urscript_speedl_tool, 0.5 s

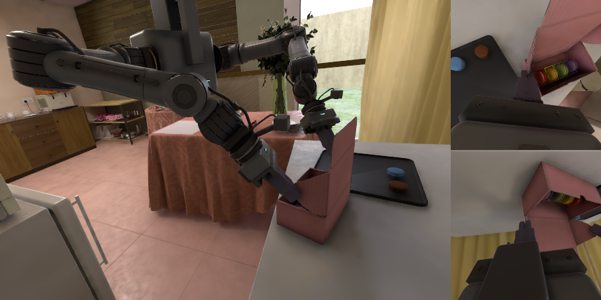R 113 253 360, 64 76 -13, 20 1 98, 1. L 287 253 550, 19 76 -63, -96 1 -28, 1. Base. Camera 1184, -4 37 93, 99 11 0

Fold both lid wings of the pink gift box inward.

speedl(in_tool([0.012, 0.054, 0.006, 0.48, -0.16, 0.49]), a=5) # right
rq_move(254) # right
speedl(in_tool([-0.012, 0.054, 0.006, 0.48, 0.16, -0.50]), a=5) # left
rq_move(255) # left
set_base([0.000, 0.000, 0.000])
